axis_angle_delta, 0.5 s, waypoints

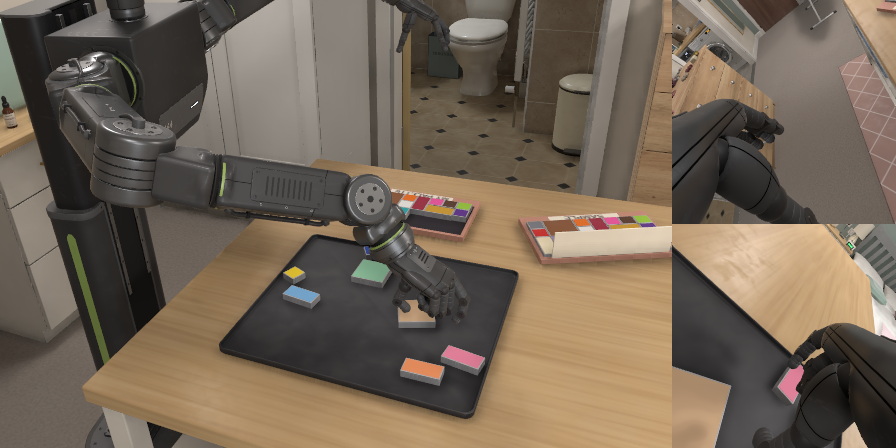R 637 -336 903, 0 0 -100, 99 -16 0, 40, tips 12 3 97, 12 76 98, 5 37 62, -8 34 55, -18 32 50. L 539 359 1091, 0 0 -100, -98 -20 0, 81, tips 13 10 103, 18 -89 104, 3 -90 105, -11 -90 102, -24 -88 86. Base. Camera 704 -1089 1496, -22 83 -50, 97 23 -5

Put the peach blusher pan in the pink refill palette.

right position: -0.5 -7.2 -1.3; rotation: -0.47 0.79 0.39 0.2; gripper: 4.0; thumb: 0.0 0.1 -0.1; index: 0.0 0.0 0.0; middle: 0.0 0.0 0.0; ring: 0.0 0.0 -0.1; little: 0.0 0.0 0.0
left position: 0.0 0.0 0.0
base: 0.0 0.0 0.0
